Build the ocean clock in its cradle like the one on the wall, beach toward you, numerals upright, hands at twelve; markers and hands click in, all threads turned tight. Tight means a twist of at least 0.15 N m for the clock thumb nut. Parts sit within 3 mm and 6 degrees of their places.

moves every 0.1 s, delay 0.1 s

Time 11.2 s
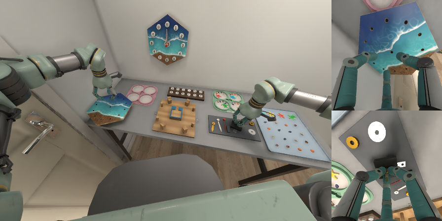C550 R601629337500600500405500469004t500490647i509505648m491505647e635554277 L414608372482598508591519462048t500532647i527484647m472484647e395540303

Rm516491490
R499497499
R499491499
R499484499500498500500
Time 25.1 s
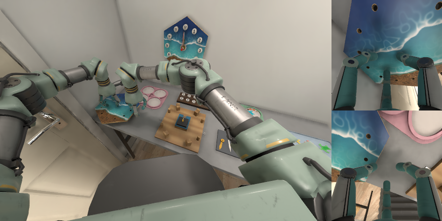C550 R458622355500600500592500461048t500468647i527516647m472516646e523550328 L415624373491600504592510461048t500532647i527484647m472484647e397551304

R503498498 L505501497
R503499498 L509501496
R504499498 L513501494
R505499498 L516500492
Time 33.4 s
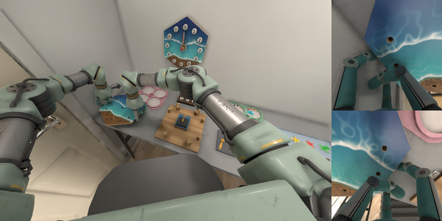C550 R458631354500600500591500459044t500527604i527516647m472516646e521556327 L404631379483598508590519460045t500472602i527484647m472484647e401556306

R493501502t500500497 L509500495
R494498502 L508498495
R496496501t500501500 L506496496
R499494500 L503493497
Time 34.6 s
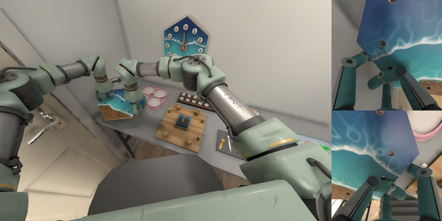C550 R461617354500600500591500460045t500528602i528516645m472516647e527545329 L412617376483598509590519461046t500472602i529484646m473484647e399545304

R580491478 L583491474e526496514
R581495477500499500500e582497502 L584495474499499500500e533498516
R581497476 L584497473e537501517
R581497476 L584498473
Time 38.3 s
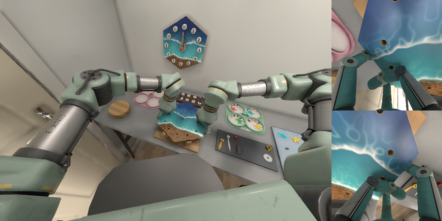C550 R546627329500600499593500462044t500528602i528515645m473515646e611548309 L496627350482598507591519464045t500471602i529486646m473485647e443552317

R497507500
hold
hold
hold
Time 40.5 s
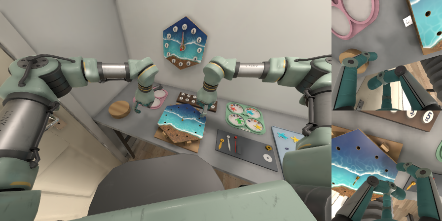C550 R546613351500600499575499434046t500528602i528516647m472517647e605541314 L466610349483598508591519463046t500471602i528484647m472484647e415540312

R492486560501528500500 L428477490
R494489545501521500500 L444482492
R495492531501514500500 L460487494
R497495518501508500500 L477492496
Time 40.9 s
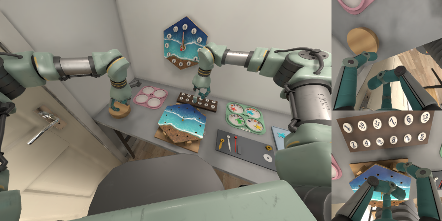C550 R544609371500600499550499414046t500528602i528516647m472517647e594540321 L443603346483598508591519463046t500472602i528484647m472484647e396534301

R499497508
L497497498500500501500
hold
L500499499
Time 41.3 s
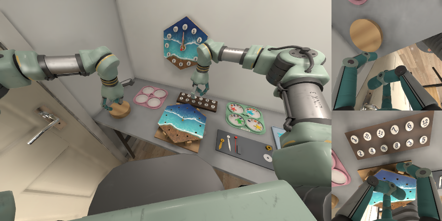C550 R543608376500600500544500410046t500528602i528516647m472517647e590540323 L437601345483598508591519463046t500471602i528484647m472484647e392533298

hold
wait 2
R498498499 L498500499
hold
hold
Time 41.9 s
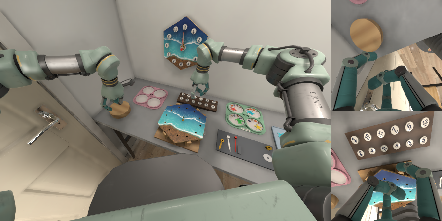C550 R543608376500600500544500410046t500528602i528516647m472517647e590540323 L437602345482598508591519463046t500471602i528484647m472484647e392532299

hold
hold
hold
B500499501
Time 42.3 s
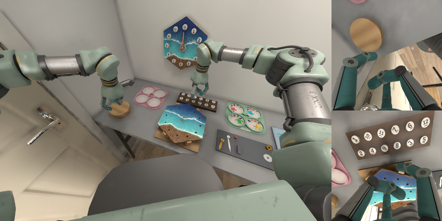C550 R543608376500600500544500410046t500528602i528516647m472517647e590540323 L436602345482598508591519463046t500472602i528484647m472484647e391533298

B498491511
B496477527
B495462545
B494454554
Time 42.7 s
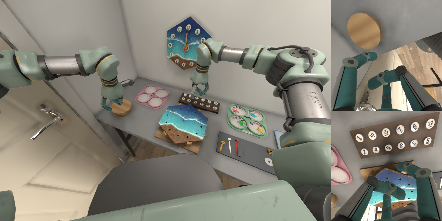C550 R544608376500600500544500410046t500528602i528516647m472517647e592540321 L437602345483598507591519463046t500471602i528484647m472484647e393533300

B493453554
B494461545
B496475529
hold
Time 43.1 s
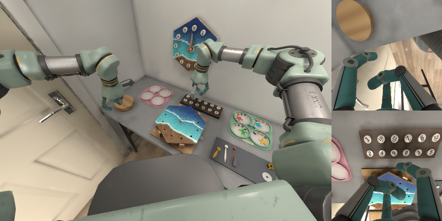C549 R542608376499600500544501410046t500528602i528516647m472517647e587540323 L436601346481598508591520463046t500471602i528484647m472484647e388533300

hold
hold
hold
L506496498
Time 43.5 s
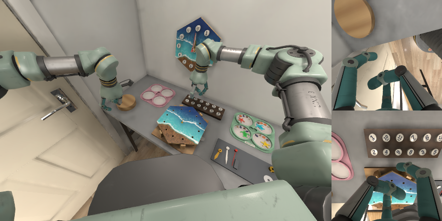C550 R542608376500600500544500410046t500528602i528516647m472517647e590540323 L436602345483598507591519463046t500471602i528484647m472484647e392533298

hold
hold
hold
hold
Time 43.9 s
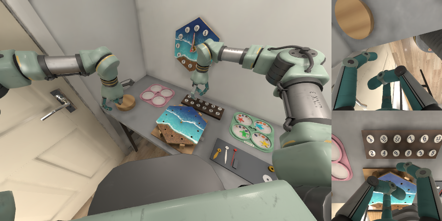C550 R543608376499600500544500410046t500528602i528516647m472517647e589540323 L436601345482598508591520463046t500471602i528484647m472484647e391533299

hold
hold
hold
hold
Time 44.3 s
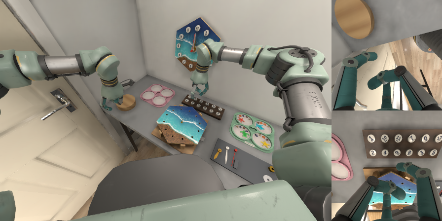C550 R543608376500600500544500410046t500528602i528516647m472517647e590540323 L437602345482598508591519463046t500472602i528484647m472484647e392533298

R500492499t500494512i492495500m509495500
R500489500t500461540i493496500m507496500
R501502503t500456539
R502522506t500459528
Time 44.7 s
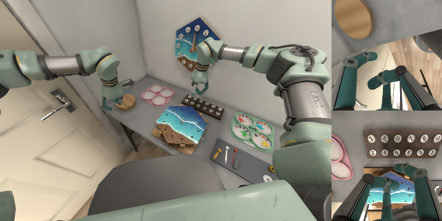C550 R543606376500600500544500410025t500509629i522513647m478513647e589539323 L436602345482598508591519463046t500471602i528484647m472484647e391533298

R503543509t500476510
R504553511
R503548510
R503537507
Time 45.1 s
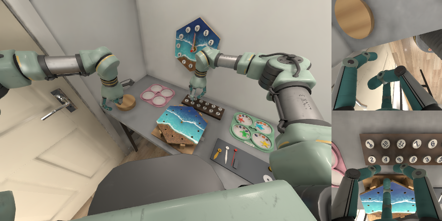C550 R544619380500600499544500410033t500476646i521512647m479513647e588545324 L436602346482598508591519463046t500472602i528484647m472484647e391533299

R501521503
hold
hold
hold
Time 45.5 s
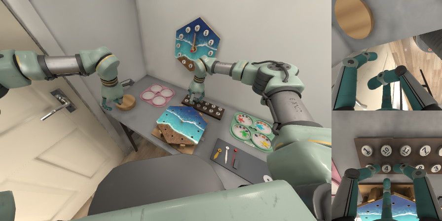C550 R544627381500600500544500410033t500476646i521512647m479513647e586551325 L437602345482598508591519463046t500471602i528484647m472484647e391533298

hold
hold
R499503499
R499507499
R499511499
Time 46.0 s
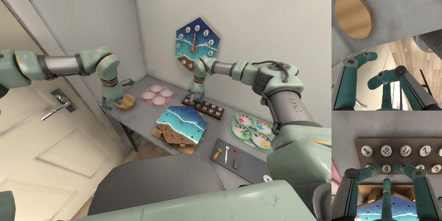C550 R544627381500600500544500410033t500476646i521512647m479513647e586552325 L436602345482598508591519463046t500471602i528484647m472484647e391533298

R499511499
R499508498
R500504498
hold
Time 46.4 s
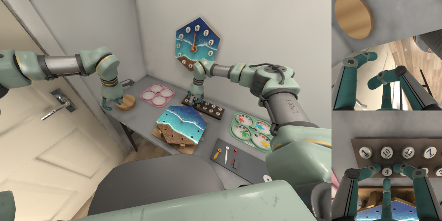C550 R544631381500600500544500410033t500476646i521512647m479513647e585554326 L436602345482598508591519463046t500472602i528484647m472484647e391533298

hold
hold
R500499499t500504500i496498500m504497500
R500500499i496497500m505497500
Rt500504500i496497500m505497500
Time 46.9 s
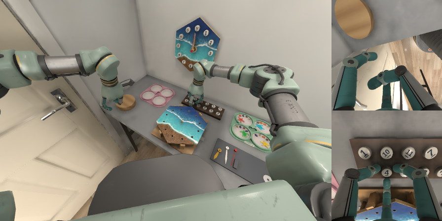C550 R544631381500600500544500410032t500476646i521512647m479512647e585554326 L436602345482598508591519463046t500471602i528484647m472484647e391533298

Rt500504500i495497500m505497500
Rt500504500i495498500m505497500
R499498498t500504501i495498500m505497500
R499491498t500501500i498499499m502499499
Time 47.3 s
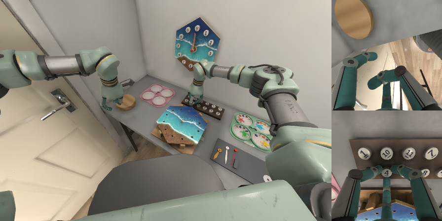C550 R544632381500600500544500410021t500481646i516509647m484509647e585554326 L436602345482598508591519463046t500472602i528484647m472484647e391533298

R499483498t500504498i493496496m507496496
R499471494t500508495i488493493m512493493
R498463486t500511494i485492491m515491491
R494462467500499500500i486492492m514492492
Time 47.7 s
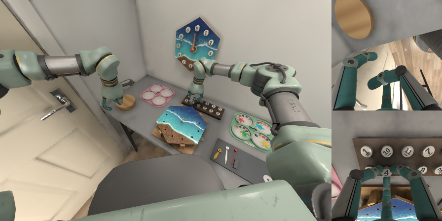C550 R544628381500600500544500410018t500482646i515508647m485508647e586552325 L436602345482598507591519463046t500471602i528484647m472484647e391533298

R490467447
R486477429500498500500
R484486418
R483492412
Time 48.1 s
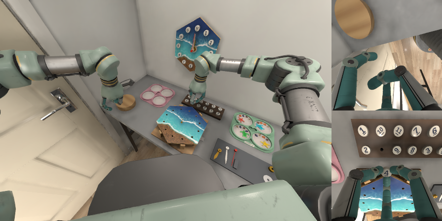C550 R541617368500600500545500411017t500483646i514508646m486508647e594545321 L437602345482598508591519463046t500471602i528484647m472484647e391533298

R482494410499499500500
R482494409499498500500
R482495410
R483497417
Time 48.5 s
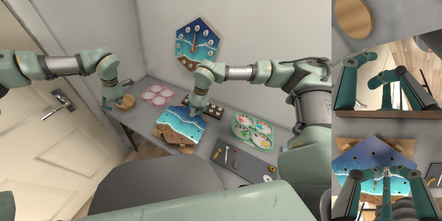C550 R536615341500600501546501411017t500483646i514508646m486508647e601544317 L436602346482598508591519463046t500472602i528484647m472484647e391533299

R486500426499499500500
R489504445
R493508463499499500500
R496508480
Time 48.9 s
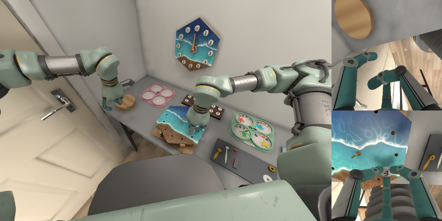C550 R531615317500600501548501412017t500483646i514508646m486508647e600546318 L436602346482598508591519463046t500471602i528484647m472484647e392533299

hold
hold
hold
hold
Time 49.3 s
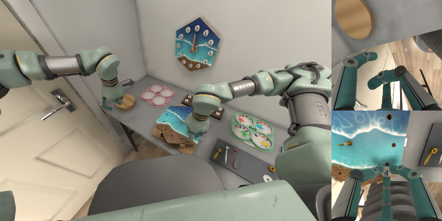C550 R530617312500600500548500412017t500483646i514508646m486508647e599548319 L436602346482598508591519463046t500472602i528484647m472484647e392533299

R503501502500499500500
R505503505
R505505505
R503505503
R501505501
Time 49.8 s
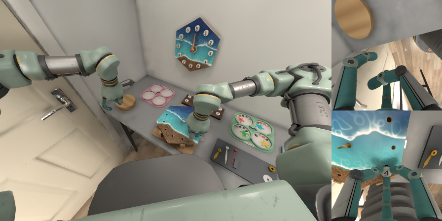C550 R531618313500600500549500413017t500483646i514508646m486508647e600549318 L436602346482598508591519463046t500471602i528484647m472484647e392533299

R500505500
R500505499
R500504499i487492493
hold
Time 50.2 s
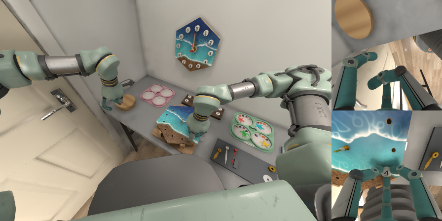C550 R531620314500600500549500413017t500483646i514508646m486508647e600550318 L436602346482598508591519463046t500471602i528484647m472484647e392533299

R500501499
hold
hold
hold
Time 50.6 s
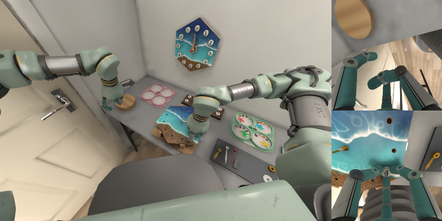C550 R531621314500600500549500413017t500483646i514508646m486508646e600550318 L436602346482598508591519463046t500472602i528484647m472484647e392533299

hold
Rt500508497i491494496m510494495
R500500499t500503499i497498499m504498499
R500499499t500499500i501500500m499500500
R500497499t500498500i502501500m498501500
R500490499t500497499i502502499m497501499
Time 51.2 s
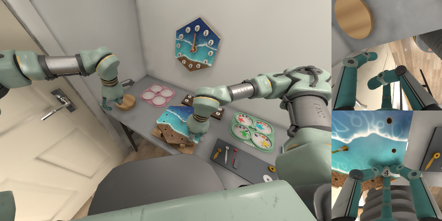C550 R531621314500600500549500413019t500482646i515508647m485508647e600551318 L436602346482598508591519463046t500471602i528484647m472484647e392533299

R501484502t500496499i503502499m497502499
R505482513500499500500t500495500i504503500m495503500
R510484527500498500500t500497501
R516489545500497500500i503502501
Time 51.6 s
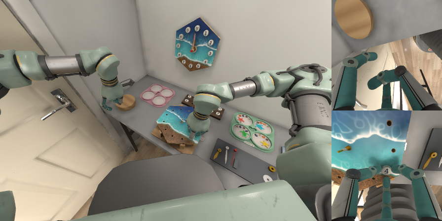C550 R532618315500600500549500413027t500477646i518510646m481510646e601548318 L436602346482598508591519463046t500471602i528484647m472484647e392533299

R521495560500497500500m499501500
R526499572500496500500e506493495
R529501579501496500500e500492499
R530501583501496500500e495494503
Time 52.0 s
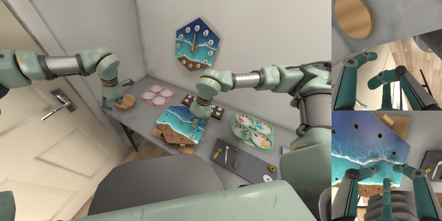C550 R537616332500600499552499414032t500476647i521512647m479512647e605545315 L436602346482598508591519463046t500472602i528484647m472484647e391533299

R530501584501496500500
R529505582501496500500
R528512577501496500500
R522525560501496500500
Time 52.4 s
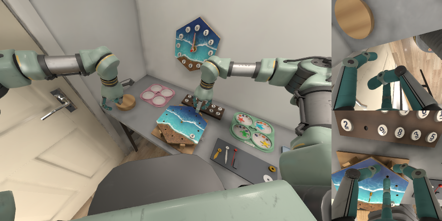C550 R547617358499600499555499417032t500476647i521512647m479512647e602544316 L436601346482598508591519463046t500471602i528484647m472484647e391532299

R515535541502496499500
R507536521
R503530508
R501518501
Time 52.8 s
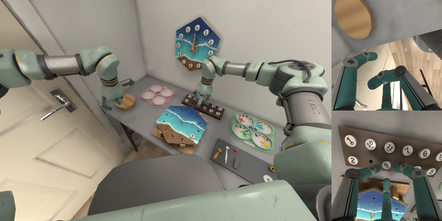C550 R553626374500600499559500419032t500476647i521512647m479512647e596549320 L436601345482598508591519463046t500472602i528484647m472484647e391532298

hold
R499502498500500500500
hold
R499499499
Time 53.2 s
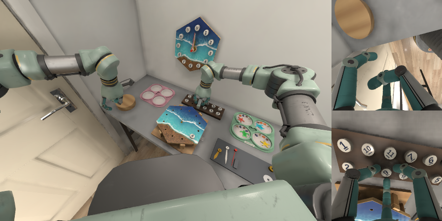C550 R553631375500600500559500419032t500476647i521512647m479512647e595552321 L436601345482598508591519463046t500471602i528484647m472484647e391532298

hold
hold
Rt500505500i495497500m504497500
R499499499
